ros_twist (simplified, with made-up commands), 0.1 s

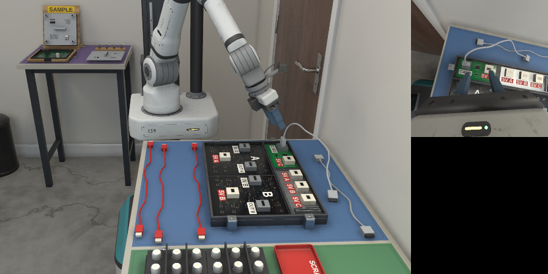R 489 337 957, 2 50 -87, 97 19 13, 43. Base. Camera 1584 -26 1460, -89 12 -44, 12 99 2

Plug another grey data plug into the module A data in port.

twist: {linear: {x: 0.149, y: 0.065, z: 0.005}, angular: {x: -0.52, y: -0.53, z: 0.74}}
gripper: {position: 0.043}
cmd_vel: {linear: {x: 0.000, y: 0.000}, angular: {z: 0.00}}
